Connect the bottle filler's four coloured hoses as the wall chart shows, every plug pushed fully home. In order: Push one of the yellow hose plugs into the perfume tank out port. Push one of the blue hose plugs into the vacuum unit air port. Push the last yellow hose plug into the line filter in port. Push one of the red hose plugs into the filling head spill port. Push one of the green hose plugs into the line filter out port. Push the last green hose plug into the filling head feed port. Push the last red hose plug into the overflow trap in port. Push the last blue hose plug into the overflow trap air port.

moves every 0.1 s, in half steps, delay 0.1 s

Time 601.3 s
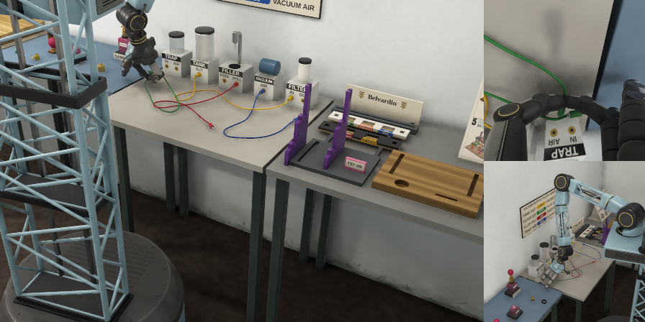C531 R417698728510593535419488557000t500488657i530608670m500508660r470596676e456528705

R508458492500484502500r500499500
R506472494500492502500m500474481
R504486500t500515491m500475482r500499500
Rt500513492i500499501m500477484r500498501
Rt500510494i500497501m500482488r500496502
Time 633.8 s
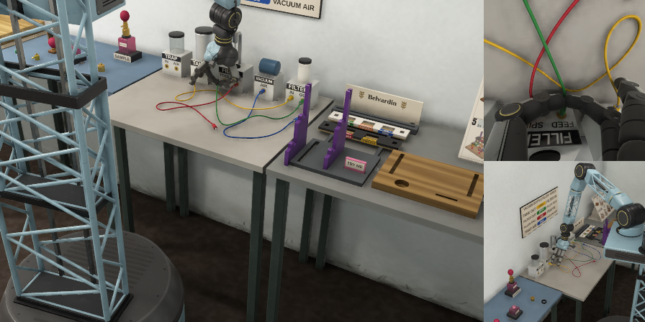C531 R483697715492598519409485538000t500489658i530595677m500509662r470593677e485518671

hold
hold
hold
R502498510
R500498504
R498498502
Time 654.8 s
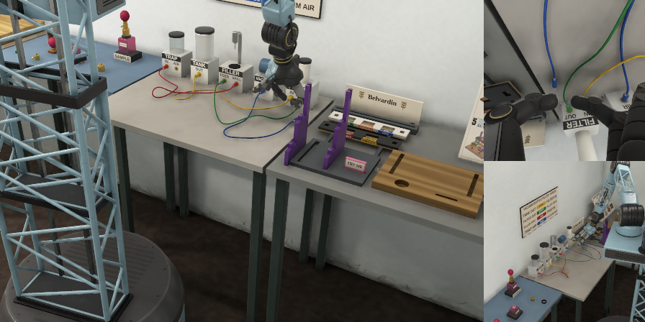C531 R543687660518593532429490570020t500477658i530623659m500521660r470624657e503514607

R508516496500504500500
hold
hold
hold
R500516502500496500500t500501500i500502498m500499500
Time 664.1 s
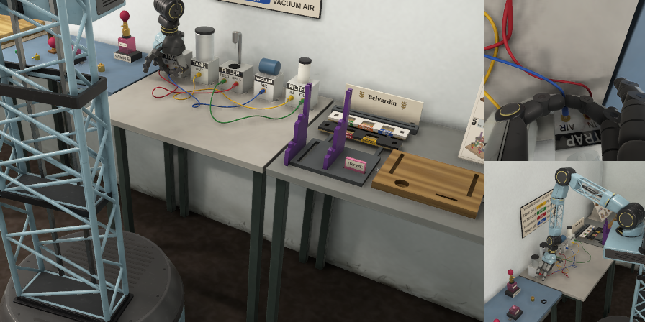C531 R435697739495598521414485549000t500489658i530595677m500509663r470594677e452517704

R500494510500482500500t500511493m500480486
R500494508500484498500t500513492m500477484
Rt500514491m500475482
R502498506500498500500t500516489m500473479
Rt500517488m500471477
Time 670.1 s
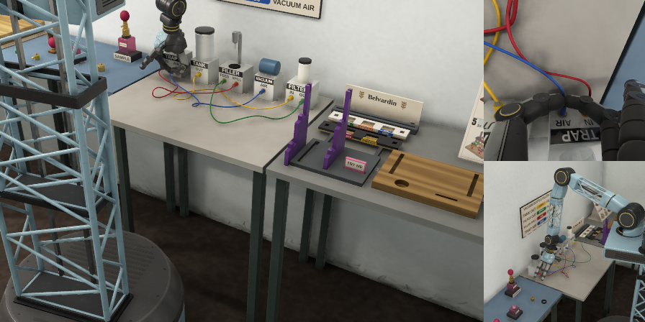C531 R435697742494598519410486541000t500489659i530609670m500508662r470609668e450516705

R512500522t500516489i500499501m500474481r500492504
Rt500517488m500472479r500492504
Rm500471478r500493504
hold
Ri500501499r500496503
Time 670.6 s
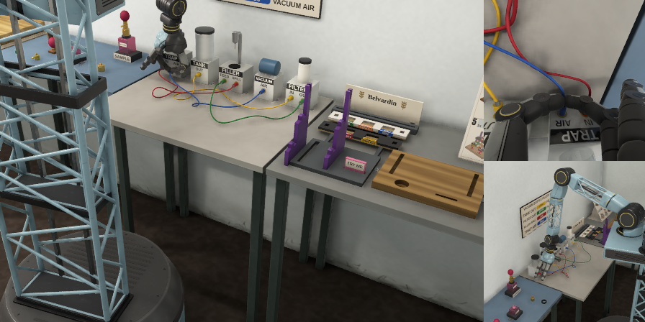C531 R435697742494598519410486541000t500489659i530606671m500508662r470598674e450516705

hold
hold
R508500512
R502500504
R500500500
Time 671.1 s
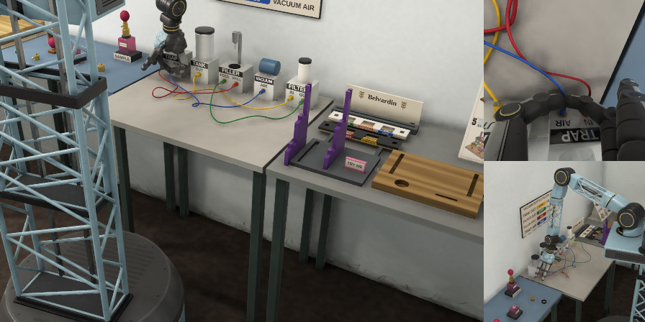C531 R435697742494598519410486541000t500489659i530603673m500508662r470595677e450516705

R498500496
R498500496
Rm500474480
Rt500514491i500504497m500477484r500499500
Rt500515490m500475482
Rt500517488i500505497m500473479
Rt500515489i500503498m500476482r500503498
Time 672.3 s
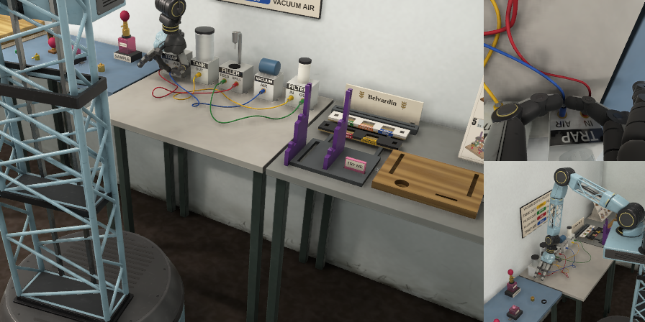C531 R435697741494598520410487541006t500484658i530619662m500513659r470618662e450516705

Rt500498500m500503501r500504497
Rr500501499
Rm500499500
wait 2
R498488498500500498500t500497500m500503500
R498474496498500496500
R496462496496500492500
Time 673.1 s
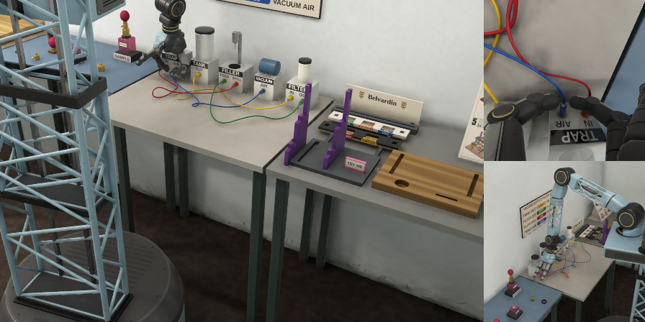C531 R435696741495598520410487541015t500480658i530624657m500518660r470624657e450515705

R496458492496500490500
R490452484504500490500
R484448470512500490500e504450474
R478444454522502488500e518456468
R472440446532504484500e500462480
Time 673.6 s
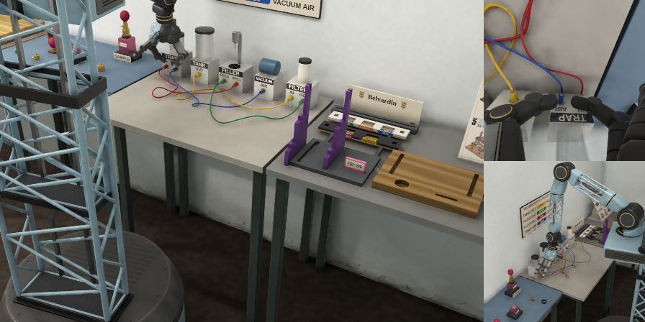C531 R433685738502598522409493541020t500477658i530624657m500521660r470624657e442504705

R464440440536506480500e462470504
R460442438534506480500e424482530
R460442434528508480500e416490536
R458444430520508482500
R460454432516508484500
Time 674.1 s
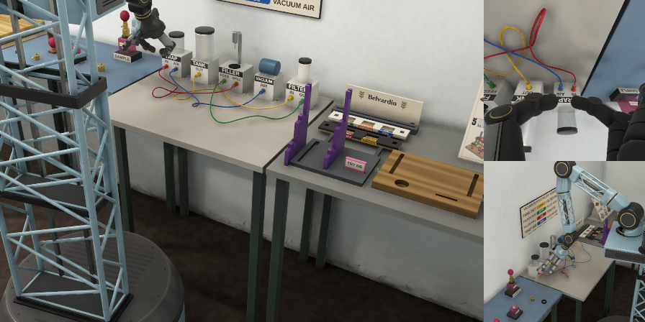C531 R425670724517587546410495543020t500477658i530624657m500521660r470624657e432496706

R472472450512506488500
R486490476
hold
hold
hold
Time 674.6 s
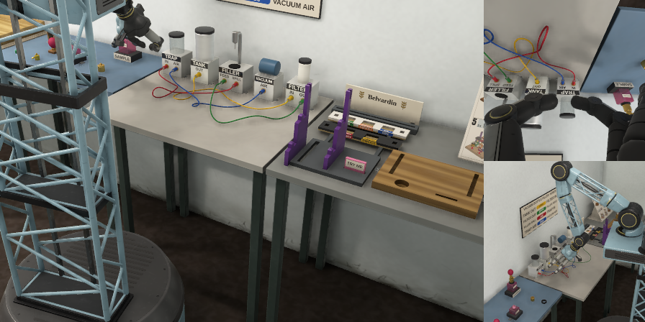C531 R420663714526581552412498547020t500477658i530624657m500521660r470624657e424498710

hold
hold
hold
hold
hold
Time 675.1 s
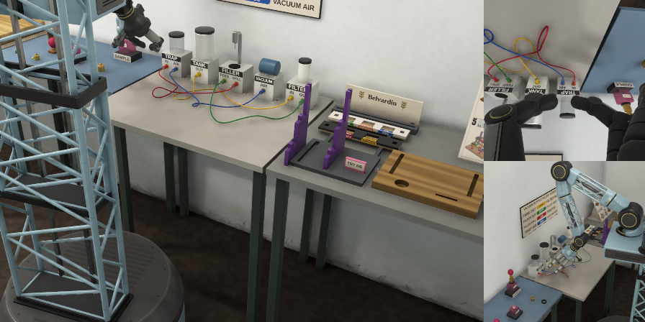C531 R420663714526581552412498547020t500477658i530624657m500521660r470624657e424498710

hold
hold
hold
hold
hold
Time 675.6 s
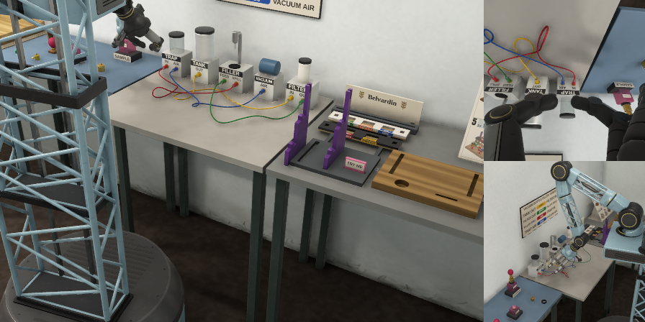C531 R419663714526581552412498547020t500477658i530624657m500521660r470624657e424498710

done
